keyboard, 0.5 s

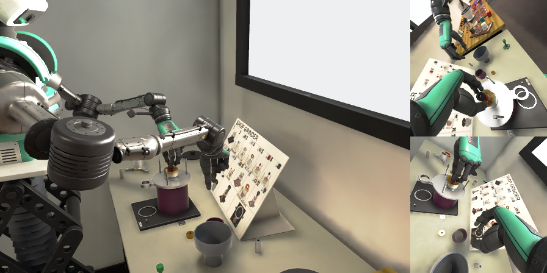R 3 445 823, 0 100 0, 14 0 99, 29, tips 15 25 125, 23 70 126, 6 69 126, -10 40 66, -21 39 60. L -131 456 995, 0 100 0, -60 0 80, 26, tips 15 -25 125, 23 -65 126, 6 -66 125, -10 -42 57, -22 -41 51. Base. Camera 651, -1 35 94, 100 2 0

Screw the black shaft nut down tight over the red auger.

R> x1 L> d10 r1 s9 q7 x1 thumb 0 -1 -1 ring 0 0 4 little 1 2 8
